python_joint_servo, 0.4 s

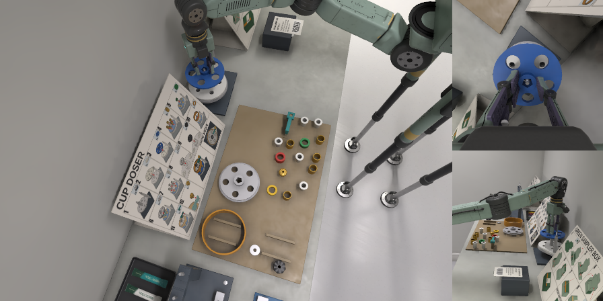R joints 11 105 -86 53 100 -102 -85, 851 182 157, 0 1 -100, 79 62 0, 33. Torso joints 605. Base. Camera 537 753 961, 17 -35 -92, -95 -29 -7
arm.servo_j([0.200, 1.837, -1.499, 0.929, 1.750, -1.782, -1.477])
arm.gripper.move(0.033)
torso.move(0.605)
base.move(0.000, 0.000, 0.000)

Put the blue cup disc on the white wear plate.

arm.servo_j([0.211, 1.824, -1.499, 0.952, 1.743, -1.771, -1.467])
arm.gripper.move(0.024)
